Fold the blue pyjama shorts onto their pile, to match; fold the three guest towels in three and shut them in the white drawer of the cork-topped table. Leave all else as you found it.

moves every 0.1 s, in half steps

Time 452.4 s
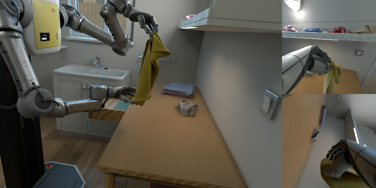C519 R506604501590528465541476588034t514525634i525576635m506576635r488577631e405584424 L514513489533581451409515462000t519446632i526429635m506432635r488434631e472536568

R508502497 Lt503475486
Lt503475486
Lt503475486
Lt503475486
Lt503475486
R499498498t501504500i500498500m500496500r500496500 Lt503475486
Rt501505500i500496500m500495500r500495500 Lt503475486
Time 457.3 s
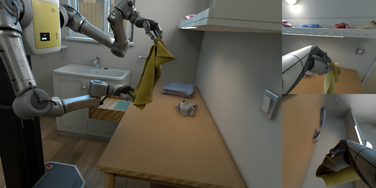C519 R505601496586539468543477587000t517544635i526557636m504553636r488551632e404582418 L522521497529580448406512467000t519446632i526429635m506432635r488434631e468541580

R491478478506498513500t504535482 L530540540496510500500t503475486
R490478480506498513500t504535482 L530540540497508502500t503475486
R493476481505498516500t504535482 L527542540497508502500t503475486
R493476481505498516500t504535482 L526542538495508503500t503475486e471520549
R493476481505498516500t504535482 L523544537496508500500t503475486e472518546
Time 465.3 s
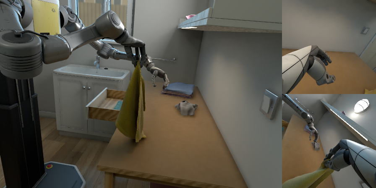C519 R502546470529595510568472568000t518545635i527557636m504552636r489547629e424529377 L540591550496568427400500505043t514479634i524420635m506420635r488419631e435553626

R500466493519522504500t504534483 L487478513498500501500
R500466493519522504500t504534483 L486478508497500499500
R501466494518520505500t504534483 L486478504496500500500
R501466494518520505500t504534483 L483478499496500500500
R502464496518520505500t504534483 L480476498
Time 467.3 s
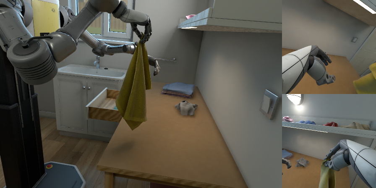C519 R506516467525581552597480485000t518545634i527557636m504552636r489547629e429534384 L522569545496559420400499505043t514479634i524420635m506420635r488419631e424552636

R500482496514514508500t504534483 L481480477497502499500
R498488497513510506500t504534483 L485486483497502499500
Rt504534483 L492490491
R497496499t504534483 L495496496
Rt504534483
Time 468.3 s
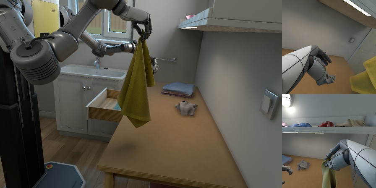C519 R506513466525578557596486476000t518545634i527557636m504552636r489546629e430534385 L519566542495558419400500506043t514479634i524420635m506420635r488419631e424553635

Rt504534483
Rt504534483
Rt504534483
Rt504534483
Rt504534483
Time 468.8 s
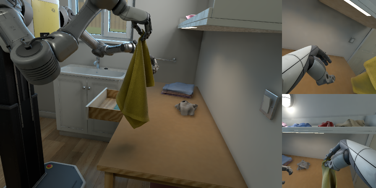C519 R506513466525578557596486476000t518545634i527557636m504553636r489546629e430534385 L519566542495558419400500506043t514479634i524420635m506420635r488419631e424553635

Rt504534483
Rt504534483
Rt504534483
Rt504534483
Rt504534483
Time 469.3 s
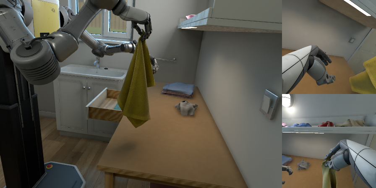C519 R506513466525578557596486476000t518545634i527557636m504553636r489546629e430534385 L519566542495558419400500506043t514479634i524420635m506420635r488419631e424553635

Rt504534483
Rt504534483
Rt504534483
Rt504534483
Rt504534483
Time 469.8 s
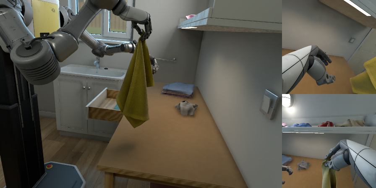C519 R506513466525578557596486476000t518545634i527557636m504553636r489546629e430534385 L519566542495558419400500506043t514479634i524420635m506420635r488419631e424553635

Rt504534483
Rt504534483
Rt504534483
Rt504534483
Rt504534483
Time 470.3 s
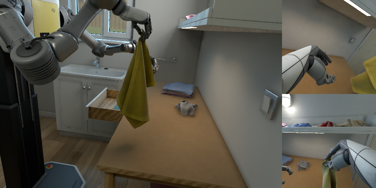C519 R506513466525578557596486476000t518545634i527557636m504553636r489546629e430534385 L519566542495558419400500506043t514479634i524420635m506420635r488419631e424553635

Rt504534483
Rt504534483
Rt504534483
Rt504534483
Rt504534483
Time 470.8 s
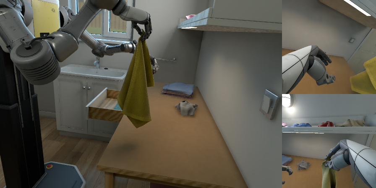C519 R506513466525578557596486476000t518545634i527557636m504553636r489546629e430534385 L519566542495558419400500506043t514479634i524420635m506420635r488419631e424553635

Rt504534483
Rt504534483
Rt504534483
Rt504534483
Rt504534483
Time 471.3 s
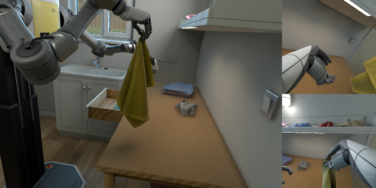C519 R506513466525578557596486476000t518545634i527557636m504553636r489546629e430534385 L519566542495558419400500506043t514479634i524420635m506420635r488419631e424553635

Rt504534483
Rt504534483
Rt504534483
Rt504534483
Rt504534483 L498498497
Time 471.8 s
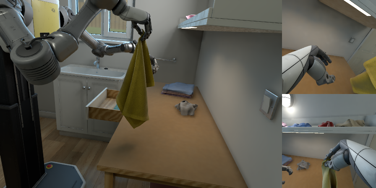C519 R506513466525578557596486476000t518545634i527557636m504553636r489546629e430534385 L519566542495558419400500506043t514479634i524420635m506420635r488419631e424553635

R496498498501496502500t504534483 L497496492498502501500
R494498499501490502500t504534483 L497496488496504500500
R493498497500482500500t504534483 L496494482496508500500
R492498498500476500500t504534483 L495492477496510500500
R492498498502474499500t504534483 L496490474494512501500
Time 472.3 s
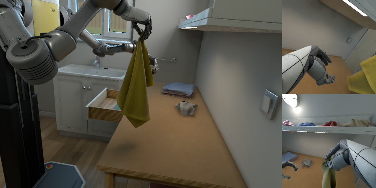C519 R505513467518578560598487488000t518545634i527557636m504552636r489546629e428533383 L519565538491555417401499510043t514479634i524420635m506420635r488419631e426552634

R492498498502474499500t504534483 L496494474494512501500
R492498498500472500500t504534483 L497492473494512501500
R492496498500472500500t504534483 L496492474494512501500
R491498501500474500500t504534483 L496492474494512501500
R491498501500474500500t504534483 L496494474494512501500
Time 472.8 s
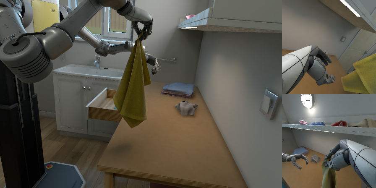C519 R503513467504578563598486511000t518545635i527557636m504552636r489546629e426531380 L518563532481550416402499521043t514479634i524420635m506420635r488419631e431550632

R491498501500474500500t504534483 L496494474495512503500
R493498500502474499500t504534483 L496492474495512503500e528490485
R493498500502474499500t504534483 L496492474494512501500
R493496500500474500500t504534483 L497492476494512501500
R491498501500474500500t504534483 L496494474494512501500
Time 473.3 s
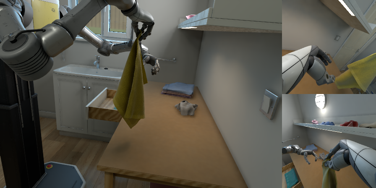C519 R501513467489577562593486533000t518545634i527557636m504552636r489546629e427529380 L517562525471545416405498532043t514479634i524420635m506420635r488419631e436549629

R491498501500472500500t504534483 L496492474494512501500
R491498501500472500500t504534483 L496492474494512501500
R492496503500474500500t504534483 L496492474494512501500
R492498503500474500500t504534483 L497490473494512501500
R492498503500474500500t504534483 L496492474494512501500
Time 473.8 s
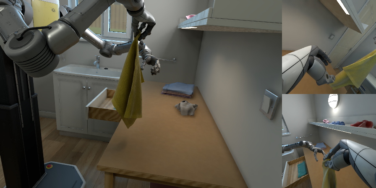C519 R499513467475577558583486555000t518545634i527557636m504552636r489546629e430527382 L517560518461540417409499542043t514479634i524420635m506420635r488419631e441551623

R491498501500474500500t504534483 L496492474494512501500
R492498503500474500500t504534483 L496492474494512501500
R492496503500472500500t504533483 L496492474496512500500
R492498503498474501500t504533483 L496494474496512500500
R492498503500480500500t504533483 L496494479496510500500
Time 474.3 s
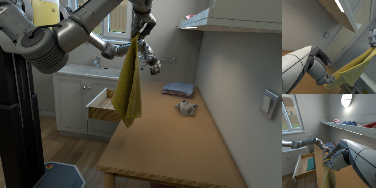C519 R498513467462577551567486572000t518545634i527557636m504552636r489546629e436525387 L516559512452536420414500551043t514479634i524420635m506420635r488419631e446552616

R494498501500486500500t504533483 L496494486497506502500
R493498500500492500500t504533483 L496496493498502501500
R496496500t504533483
Rt504533483
Rt504533483
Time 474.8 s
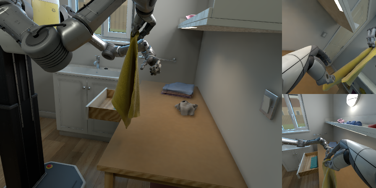C519 R497513468459577548562486577000t518545634i527557636m504552636r489546629e437525388 L515558510449534421416500554043t514479634i524420635m506420635r488419631e447553614

Rt504533483
Rt504533483
Rt504533483
Rt504533483
R496498500t504533483
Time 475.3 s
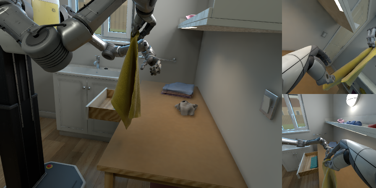C519 R497513468459577548563486577000t518545634i527557636m504552636r489546629e437525388 L515558510449534421416500554043t514479634i524420635m506420635r488419631e447553614

Rt504533483
Rt504533483
R496498500t504533483
Rt504533483
Rt504533483
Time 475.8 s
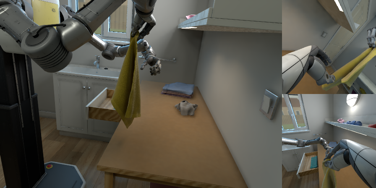C519 R497513468459577548563486577000t518545634i527557636m504552636r489546629e437525388 L515558510449534421416500554043t514479634i524420635m506420635r488419631e447553614

R497498499t504533483
Rt504533483
Rt504533483
Rt504533483
Rt504533483
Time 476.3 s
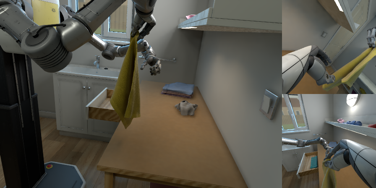C519 R497513468459577548563486577000t518545634i527557636m504552636r489546629e437525388 L515558510449534421416500554043t514479634i524420635m506420635r488419631e447553614

Rt504533483
Rt504533483
Rt504533483
Rt504533483
Rt504533483
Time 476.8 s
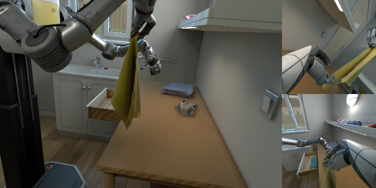C519 R497513468459577548563486577000t518545634i527557636m504552636r489546629e437525388 L515558510449534421416500554043t514479634i524420635m506420635r488419631e447553614

Rt504533483
Rt504533483
Rt504533483
Rt504533483
Rt504533483
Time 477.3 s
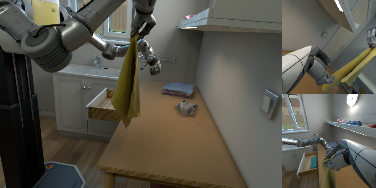C519 R497513468459577548563486577000t518545634i527557636m504552636r489546629e437525388 L515558510449534421416500554043t514479634i524420635m506420635r488419631e447553614

Rt504533483
Rt504533483
Rt504533483
Rt504533483
Rt504533483
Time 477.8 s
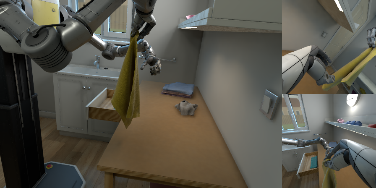C519 R497513468459577548563486577000t518545634i527557636m504552636r489546629e437525388 L515558510449534421416500554043t514479634i524420635m506420635r488419631e447553614

Rt504533483
Rt504533483
Rt504533483
Rt504533483
Rt504533483
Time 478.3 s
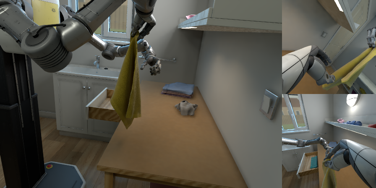C519 R497513468459577548563486577000t518545634i527557636m504552636r489546629e437525388 L515558510449534421416500554043t514479634i524420635m506420635r488419631e447553614

Rt504533483
Rt504533483
Rt504533483
Rt504533483
Rt504533483
Rt504533483
Rt504533483
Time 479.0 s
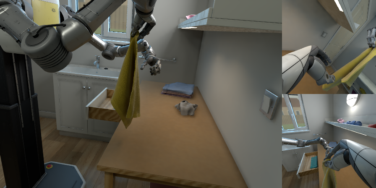C519 R497513468459577548563486577000t518545634i527557636m504552636r489546629e437525388 L515558510449534421416500554043t514479634i524420635m506420635r488419631e447553614

Rt504533483
Rt504533483
Rt504533483
Rt504533483
Rt504533483
Rt504533483 L490498499500498500500
Rt504533483 L480500498500492500500
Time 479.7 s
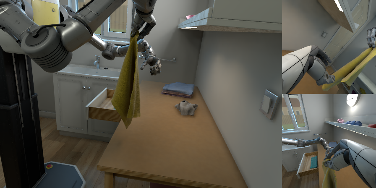C519 R497513468459577548563486577000t518545634i527557636m504552636r489546629e437525388 L515558510450534420415500553043t514479634i524420635m506420635r488419631e446553614

Rt504533483 L466502495500486500500
Rt504533483 L453502492498480501500e462506538
Rt504533483 L445502487498476501500e458510538
Rt504533483 L445502485497476499500e455520526
Rt504533483 L452502480496476500500
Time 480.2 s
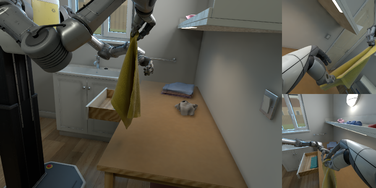C519 R496513468459577548563486577000t518545634i527557636m504552636r489546629e437525388 L505559507464533413407500538043t514479634i524420635m506420635r488419631e436555623

Rt504533483 L457504477496476500500
Rt504533483 L465506475497476502500
Rt504533483 L475506471498478501500
Rt504533483 L483506468497484499500
Rt504533483 L486506466
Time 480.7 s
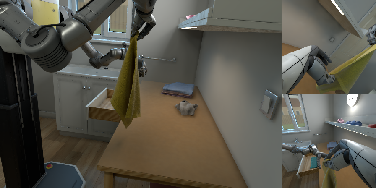C519 R497513468459577548563486577000t518545634i527557636m504552636r489546629e437525388 L498560501481531407402500520043t514479634i524420635m506420635r488419631e423573613

Rt504533483 L490510466
Rt504533483 L491512463
Rt504533483 L490512461
Rt504533483 L490512457
Rt504533483 L490512461
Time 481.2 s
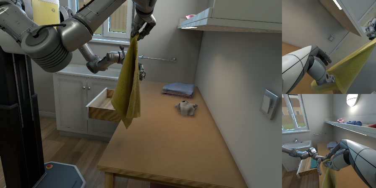C519 R497513468459577548563486577000t518545634i527557636m504552636r489546629e437525388 L496564491482531407402500519043t514479634i524420635m506420635r488419631e422579603

Rt504533483 L493510469
Rt504533483 L494506483
Rt504533483 L497500492
Rt504533483
Rt504533483
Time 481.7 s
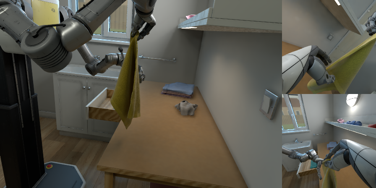C519 R497513467459577548563486577000t518545634i527557636m504552636r489546629e437525388 L496565486482531407402500519043t514479634i524420635m506420635r488419631e421581599

Rt504533483
Rt504533483
Rt504533483
Rt504533483
Rt504533483
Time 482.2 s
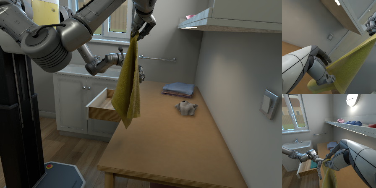C519 R497513467459577548563486577000t518545634i527557636m504552636r489546629e437525388 L496565486482531407402500519043t514479634i524420635m506420635r488419631e421581599

Rt504533483 L498500504
Rt504533483
Rt504533483
Rt504533483
Rt504533483
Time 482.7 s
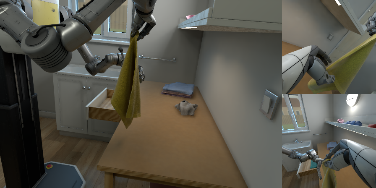C519 R497513467459577548563486577000t518545634i527557636m504552636r489546629e437525388 L496565487482531407402500519043t514479634i524420635m506420635r488419631e421581599

Rt504533483
Rt504533483
Rt504533483
Rt504533483
Rt504533483
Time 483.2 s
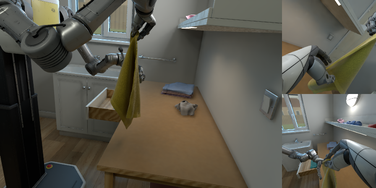C519 R497513467459577548563486577000t518545634i527557636m504552636r489546629e437525388 L496565487482531407402500519043t514479634i524420635m506420635r488419631e421581599

Rt504533483
Rt504533483
Rt504533483
Rt504533483
Rt504533483
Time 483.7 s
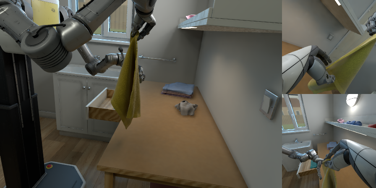C519 R497513467459577548563486577000t518545634i527557636m504552636r489546629e437525388 L496565487482531407402500519043t514479634i524420635m506420635r488419631e421581599

Rt504533483 Lt500499500i500501500m500501500r500501500
Rt504533483 Lt501495500i500504500m500504500r500504500
Rt504533483 Lt501495500i500505500m500505500r500505500
Rt504533483 Lt501495500i500505500m500505500r500505500
Rt504533483 Lt501496500i500505500m500505500r500505500
Rt504533483 Lt501497500i500505500m500505500r500505500
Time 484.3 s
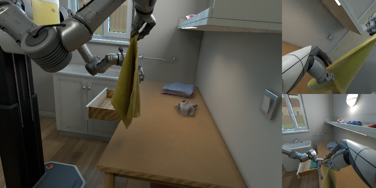C519 R497513467459577548563486577000t518545634i527557636m504552636r489546629e437525388 L496565487482531407402500519029t515472634i524427636m506427635r488426631e421581599

Rt504533483 Lt501497500i500505500m500505500r500505500
Rt504533483 Lt501496500i500505500m500505500r500505500
Rt504533483 Li500505500m500505500r500505500
Rt504533483 Lt501496500i500505500m500505500r500505500
Rt504533483 Lt501496500i500506500m500505500r500505500
